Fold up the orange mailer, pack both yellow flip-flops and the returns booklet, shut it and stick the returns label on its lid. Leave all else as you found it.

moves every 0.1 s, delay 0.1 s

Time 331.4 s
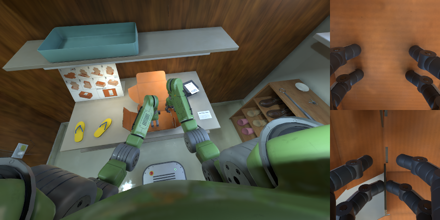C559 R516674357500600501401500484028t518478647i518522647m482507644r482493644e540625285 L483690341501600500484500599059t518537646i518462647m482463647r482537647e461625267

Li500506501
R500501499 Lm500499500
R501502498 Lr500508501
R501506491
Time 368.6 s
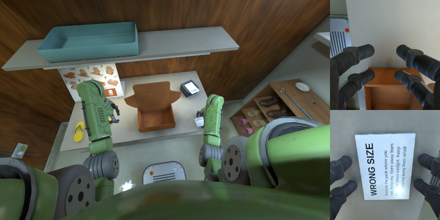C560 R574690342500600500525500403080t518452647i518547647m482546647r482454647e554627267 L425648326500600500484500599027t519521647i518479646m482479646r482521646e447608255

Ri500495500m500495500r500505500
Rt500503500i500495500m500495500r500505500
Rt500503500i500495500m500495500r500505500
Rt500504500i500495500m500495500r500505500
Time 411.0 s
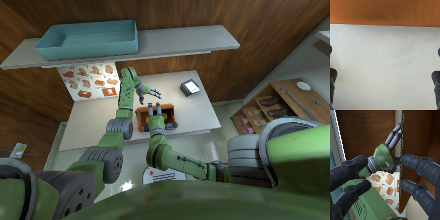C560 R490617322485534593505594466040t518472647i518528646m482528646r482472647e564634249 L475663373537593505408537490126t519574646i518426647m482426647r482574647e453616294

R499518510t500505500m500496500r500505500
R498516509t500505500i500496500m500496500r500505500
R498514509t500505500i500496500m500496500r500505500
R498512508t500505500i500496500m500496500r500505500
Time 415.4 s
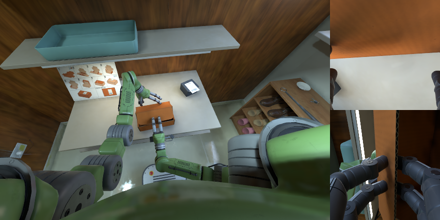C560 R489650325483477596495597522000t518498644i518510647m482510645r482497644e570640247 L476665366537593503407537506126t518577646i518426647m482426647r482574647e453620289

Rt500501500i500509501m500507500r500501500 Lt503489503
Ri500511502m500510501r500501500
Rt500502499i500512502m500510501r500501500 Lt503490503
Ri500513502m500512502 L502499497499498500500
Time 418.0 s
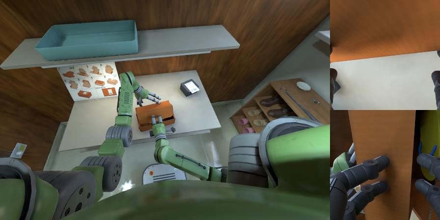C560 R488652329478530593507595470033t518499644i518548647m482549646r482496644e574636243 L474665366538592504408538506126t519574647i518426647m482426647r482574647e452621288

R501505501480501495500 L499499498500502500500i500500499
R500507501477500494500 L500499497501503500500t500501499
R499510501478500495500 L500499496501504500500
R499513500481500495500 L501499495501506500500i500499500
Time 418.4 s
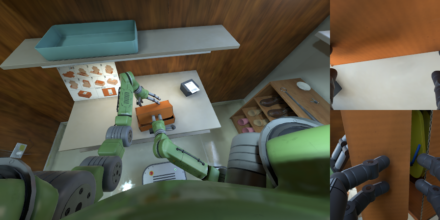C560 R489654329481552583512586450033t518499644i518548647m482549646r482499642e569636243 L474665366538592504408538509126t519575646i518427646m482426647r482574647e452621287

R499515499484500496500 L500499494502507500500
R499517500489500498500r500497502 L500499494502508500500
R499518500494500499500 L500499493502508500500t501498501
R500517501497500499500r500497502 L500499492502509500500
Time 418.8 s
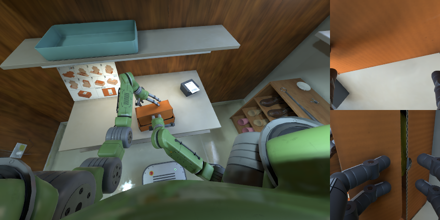C560 R489661329483570570516572432033t518499643i518548647m482549646r482500642e562636244 L475665364539592502409537520126t518576645i518425646m482426647r482574647e452621286

R499514501 L500500492502509500500t501496502i500501501
R499510504r500496502 L500500494501507499500
R498505505 L501500495501505500500t501494503i500502501
R499502502 L501501494501506502500t501492504
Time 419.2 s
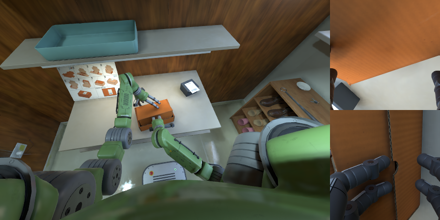C560 R489666330484571568516570431033t518499643i518548647m482549646r482502641e561636245 L474664361539592500413537533126t518579644i518425646m482426647r482574647e451621286

R500500497 L502503493501507503500t501491504
R501499491 L503504493502506505500t501490504i500503501
R502498488 L503505493502503506500i500505502
R502498491 Lt501492503i500507503
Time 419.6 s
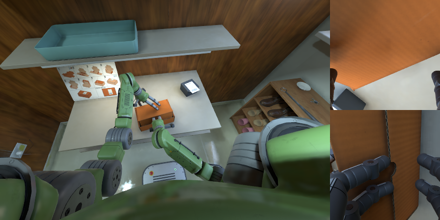C560 R489667327484571568516570431033t518499644i518548647m482549646r482503641e564636243 L475665359535594499415532542126t519574647i518421644m482426647r482574647e453621284

L501502497501501502500i500509504
Li500510504
L500502499501500501500t500496501i500511505
R499500500 Li500512505
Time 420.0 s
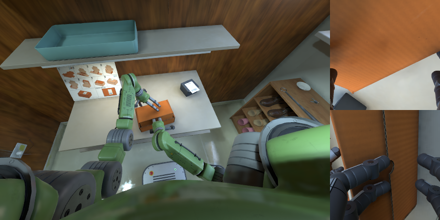C560 R490667326484571568516570430033t518499644i518548647m482549646r482500643e564636244 L475665359533594499415530543126t519572648i518421644m482426647r482574647e453621284

Lt500497500i500513505
R500499499500499500500 Li500514505
R503499496500496500500 Lt500498501i500515505
R506497493499494500500 L500502499t500498501i500515505
R506492492499494499500 Li500514505
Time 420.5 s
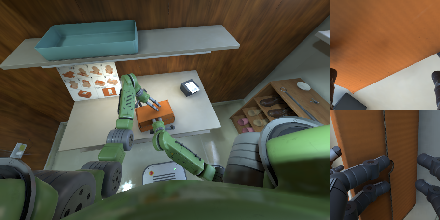C560 R490666325482571568518570431033t518499644i518548647m482549646r482498643e565636243 L475665359533594499415530543126t519572647i518424646m482426647r482574647e453621284

R504484496498495499500i500501499 Lt500499500
R501475502495497499500 Li500513504
R497471509494499498500m500500501 L498502500501499501500
R493477517493500497500 L496502501501497501500t500499500i500511503
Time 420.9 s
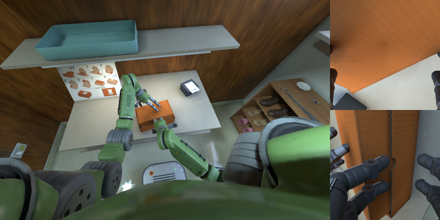C560 R491660324478574563524567430033t518499644i518548647m482549646r482497644e565634241 L475665359533594499415530543126t519573647i518427647m482426647r482574647e453622284

R491487524492501497500 L495502501501495501500
R491495528492501497500 L494501501500494501500i500508503
R491501526491500497500 L494500502500495501500t500501500i500507502
R494510516489500497500 L493497504501496501500i500505502
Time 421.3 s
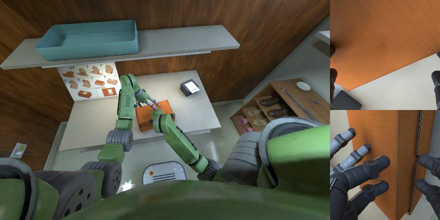C560 R489654333482582555526558423034t518499644i518549647m482549647r482497644e552634251 L473666359533594501412531537126t518572647i518431648m482426647r482574647e453622283

R498517506488500496500 L491494505t500502500i500502501
R501521498489500496500 L489491506501499501500i500496499
R502521495490500496500 L488489505i500492498
R502519495492500497500 L488488503i500492497
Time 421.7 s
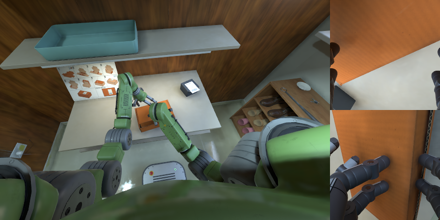C560 R487661337486590540529543414034t518499644i518549646m482549647r482497644e544632259 L470664362532595503411530534124t519574647i518434650m482426647r482574647e451621284

R501515497494500498500 L487487502
R501513498495500499500 L486487500
R501511497496500499500 L488489499
hold
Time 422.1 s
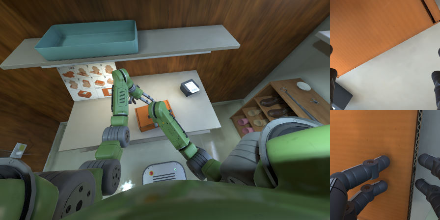C560 R488668336489594531530533410034t518499644i518549646m482549647r482495644e543632261 L464659363532595503411529534126t519574647i518426647m482426647r482574647e449618286

hold
L500499500
hold
R501498498 L499494499t500496500i500504500m500504500r500496500
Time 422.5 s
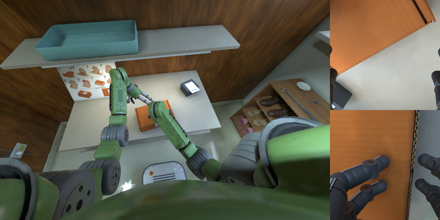C560 R488669336490595530530531410035t518498644i518549646m482549647r482495644e542632261 L462657363532595503411529534126t519574647i518426647m482426647r482574647e448618287

R503484497502501499500r500501500 L498480497500499500500t500490500i500510500m500510500r500490500
R504471504507502498500t500498500i500501500m500501500r500498500 L491470492499497499500t500488500i500512500m500511500r500488500
R506472524516503497500t500486502i500504500m500504500r500486502 L476476482498493497500t500490499i500511499m500510499r500489499
R508481543524505496500t500479502i500502500m500503500r500479502 L463489473497489495500t500493499i500511499m500510499r500489499
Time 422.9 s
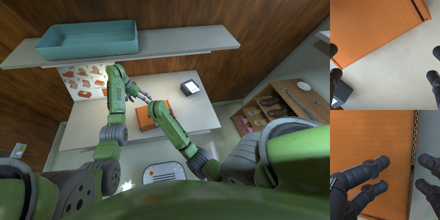C560 R489661337492593536529537412036t518498644i518549646m482550647r482495644e542631261 L459649361533594504410530531111t518563647i518437647m482436647r482563647e446615284

R512488551529506496500t500479502i500500501m500501500r500481502 L457498468496485493500t500494500i500511500m500510500r500489500e482500473
R518490552530506496500t500487501i500497500m500498500 L460503466495483492500t500495500i500513500m500511500r500488500e485500469
R524492548530505497500i500496500m500496500e504506496 L475509466495480492500t500494500i500513500m500512500r500487500e492507468
R530493543529504498500i500495500m500495500e511512490 L492514468494477491500t500493500i500512500m500511500r500488500e498506481
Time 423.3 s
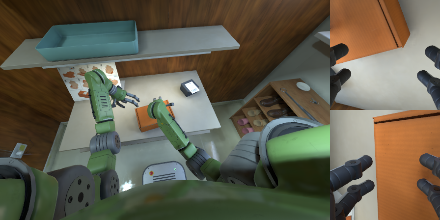C560 R496656360501572570526567431059t518475646i518550647m482551647r482475646e544635260 L443649348541591508409541508089t518556647i518451646m482449647r482550647e441617271

R535495537527503499500i500495500m500495500r500499500 L506517470493474489500t500492500i500512500m500512500r500488500
R539496532525501499500i500495500m500495500 L513517474495476490500t500491500i500512500m500512500r500488500
R542497527523500499500i500495500m500495500 L510510485497486494500t500491500i500512500m500512500r500488500
R544499523521499500500i500495500m500495500e508503490 L504503495t500491500i500512500m500512500r500488500e501511497
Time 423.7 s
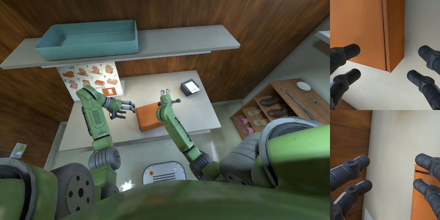C560 R510653377505542591525587458054t518474646i518544647m482545647r482474646e549638255 L445655337549585517419552475065t518546647i518465646m482463647r482535647e443625259

R545502520519498501500i500495500m500495500 Lt500490500i500512500m500512500r500488500
R547504516516497502500i500495500m500495500 Lt500488500i500512500m500513500r500488500
R549506512513496502500i500495500m500495500 Lt500488500i500512500m500513500r500488500
R545506509511495502500i500495500m500495500 L501500498500500500500t500488500i500505500m500507500r500495500
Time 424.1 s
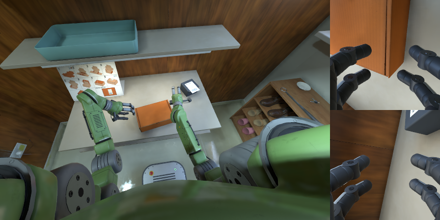C560 R526653385502521598525595479049t518474646i518539647m482540647r482474647e551639251 L445655337550585517419553473042t518535647i518477647m482475647r482523647e443626259

R533504505507496502500i500495500m500495500 Lt500488500i500505500m500506500r500495500
R522502502504498502500i500495500m500495500 L500499499t500488500m500504500r500497500
R518502502503498501500i500495500m500495500 Lt500497499i500507498m500508498r500492498
R517502502502498501500i500495500m500495500 Lt500499500i500501500m500502500r500499500
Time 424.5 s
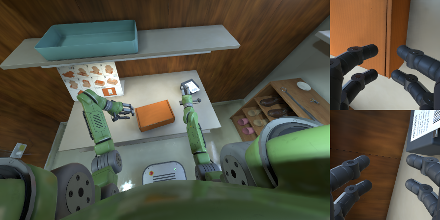C560 R540655388496511599523597490044t518474646i518534647m482535647r482474647e551638250 L445655337550585517419553473020t518520647i518484647m482484647r482516647e443626259

R517501501502498501500i500495500m500495500 Lt500499500i500501500m500501500r500499500
R521501502502497502500i500495500m500495500 Lt500490497i500509496m500510496r500491496
R530505503502494503500m500496500 Lt500498500i500499500m500499500r500501500
R537511503500491504500 Lt500498499i500503499m500502499r500498499
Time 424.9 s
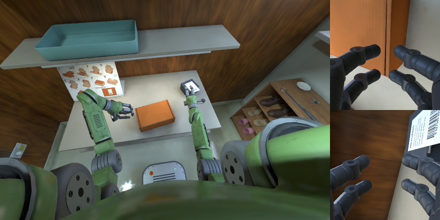C560 R549656390491507599521598495038t518474646i518528647m482529647r482474647e551623257 L445655337550585517419553473008t518514645i518490644m482491645r482510645e443626259

R538516503497489505500 Lt500502502i500494503m500494502r500506503
R535517503494486506500 Lr500504502
R532518502491484506500
R527520502489483506500
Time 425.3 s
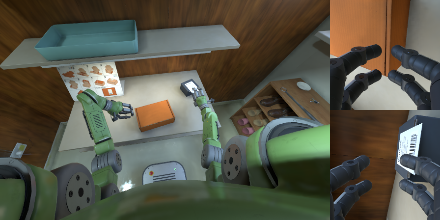C560 R563662391476509597515599495036t518474646i518526647m482527647r482474646e556619267 L445655337550585517419553473012t518515646i518487646m482487646r482513646e443626259

R518521504490485505500
R511517505491489504500
R505509503494494502500
hold
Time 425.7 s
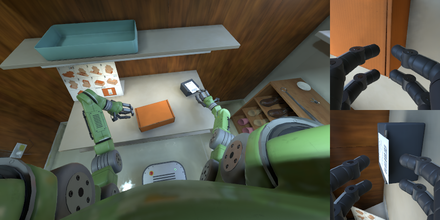C560 R570671392455519587510598484036t518474646i518526647m482527647r482474647e567616281 L445655337550585517419553473014t518515647i518486647m482486646r482514647e443626259

hold
hold
hold
hold
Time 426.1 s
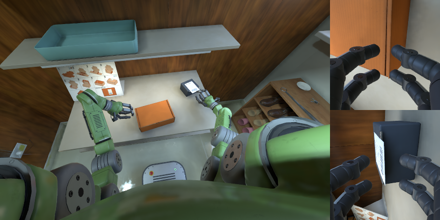C560 R571671393453521586510598482036t518474646i518526647m482527647r482474647e568616283 L445655337550585517419553473014t518515647i518486647m482486646r482514647e443626259

L500501500
hold
hold
hold
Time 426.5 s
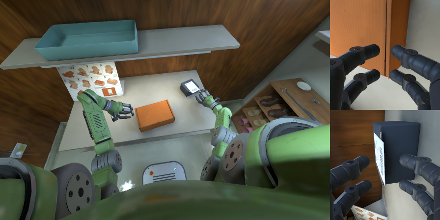C560 R571671393453521586510598482036t518474646i518526647m482527647r482474647e568616283 L445655337550585517419553473014t518515647i518486647m482486646r482514647e443626259

R496501506
R492502512
R491502514
R492501513
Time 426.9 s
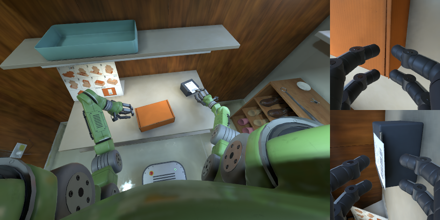C560 R569672396453521586510598482036t518474646i518526647m482527647r482474647e568616285 L445655337550585517419553473014t518515647i518486647m482486646r482514647e443626259

R493499512
R494498510
R496499505
hold
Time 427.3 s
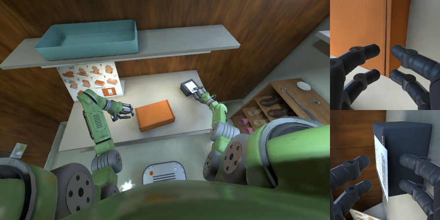C560 R566672401453521586510598482036t518474646i518526647m482527647r482474646e568616289 L445655337550585517419553473014t518515647i518486647m482486646r482514647e443626259

hold
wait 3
R500498499
hold
hold
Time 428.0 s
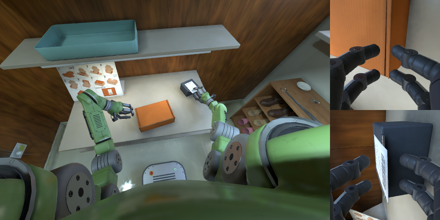C560 R566672402453521586510598482036t518474646i518526647m482527647r482474647e568616289 L445655337550585517419553473014t518515647i518486647m482486646r482514647e443626259

hold
Rt500504500i500495500m500495500r500505500
hold
Rt500504500i500495500m500494500
Rt500504500i500495500m500494500r500505500
Rt500504500i500495500m500494500r500505500
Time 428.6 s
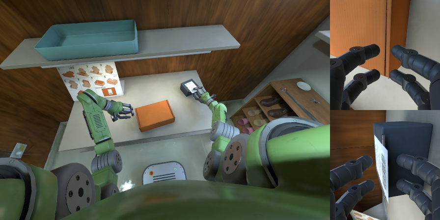C560 R566672402453521586510598482028t518478646i518522647m482522647r482478646e568616289 L445655337550585517419553473014t518515647i518486647m482486646r482514647e443626259

Rt500504500i500495500m500494500r500505500
Rt500504500i500494500m500494500r500505500
Rt500504500i500495500m500494500r500505500
Rt500504500i500494500m500494500r500505500
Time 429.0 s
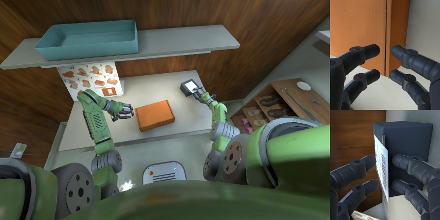C560 R566672402453521586510598482018t518483646i518516647m482516647r482483647e568616289 L445655337550585517419553473014t518515647i518486647m482486646r482514647e443626259

Rt500504500i500494500m500494500r500505500
Rt500504500i500494500m500494500r500505500
Rt500504500i500494500m500494500r500505500
Rt500504500i500494499r500505500
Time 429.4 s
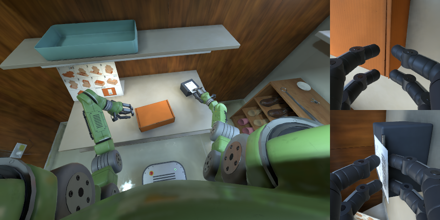C560 R566672402453521586510598482006t518488646i518510647m482509647r482489647e568616289 L445655337550585517419553473014t518515647i518486647m482486646r482514647e443626259

Rt500504501i500496500r500505500
Rt500504501r500501500
Rt500501499i500497498m500495498r500503498
R499499499t500504497i500491495m500490495r500508496
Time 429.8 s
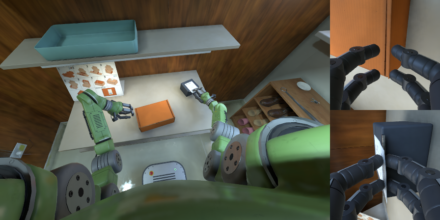C560 R566672402453521586510598482000t518492647i518506648m482506648r482492647e568616290 L445655337550585517419553473014t518515647i518486647m482486646r482514647e443626259

Rt500505496i500488494m500487494r500512495
R499499499500499500500t500506497i500490495m500489495r500511495
R500499498i500491496
hold
